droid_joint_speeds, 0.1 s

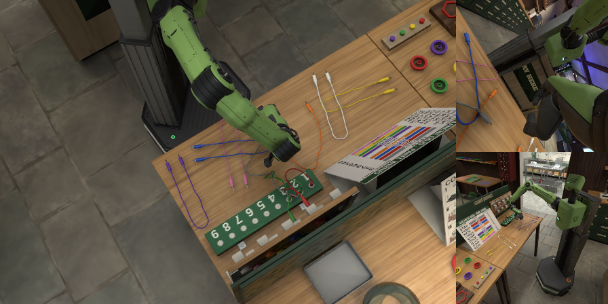R joints -52 126 80 85 0, 402 -354 959, 19 49 -85, -74 64 20, 9, tips 17 30 106, 18 64 107, 7 44 74, -10 41 66. Torso joints 656. Base. Camera 455 -1068 2512, -11 35 -93, 99 15 -6

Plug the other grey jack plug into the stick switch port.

[-0.03, 0.01, -0.02, 0.00, -0.02, 0.91, 0.000, 0.000, 0.000, 0.000, 0.000, 0.000, 0.000, 0.000, 0.000, 0.000, 0.000, 0.000, -0.099, 0.000, 0.000, 0.00]
